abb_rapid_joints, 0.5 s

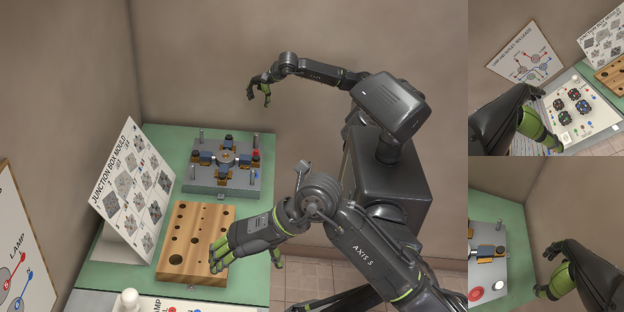R joints 114 105 -99 110 -116 78 -136, 359 -577 219, 1 0 -100, 78 -63 0, 60, tips 15 9 124, 24 84 125, 6 85 125, -10 41 66, -21 39 60. L joints 13 114 30 103 112 -89 24, 351 388 471, 0 0 -100, -100 0 0, 96, tips 15 12 123, 21 -106 124, 4 -106 125, -13 -107 122, -28 -104 102. Torso joints 425. Base. Camera 350 936 1173, 5 -77 -63, -100 -9 3
T_ROB_R: MoveAbsJ [114.1,104.7,-98.9,110.1,-116.3,78.4,-136.2], vmax, fine, tool0;
T_ROB_R: g_MoveTo 60.3;
T_ROB_R: Set_thumb [15.0,9.2,124.2];
T_ROB_R: Set_index [23.6,84.3,125.4];
T_ROB_R: Set_middle [5.9,84.7,125.5];
T_ROB_R: Set_ring [-9.7,40.7,65.9];
T_ROB_R: Set_little [-21.3,39.1,59.7];
T_ROB_L: MoveAbsJ [12.6,113.7,30.0,103.2,111.7,-88.6,23.9], vmax, fine, tool0;
T_ROB_L: g_MoveTo 96.0;
T_ROB_L: Set_thumb [15.0,12.0,123.1];
T_ROB_L: Set_index [21.1,-105.7,124.2];
T_ROB_L: Set_middle [4.0,-106.2,125.3];
T_ROB_L: Set_ring [-12.6,-106.9,121.5];
T_ROB_L: Set_little [-28.2,-104.4,102.2];
Set_torso [425.4];
Set_base [0.0,0.0,0.0];

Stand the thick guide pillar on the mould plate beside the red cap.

Stop;
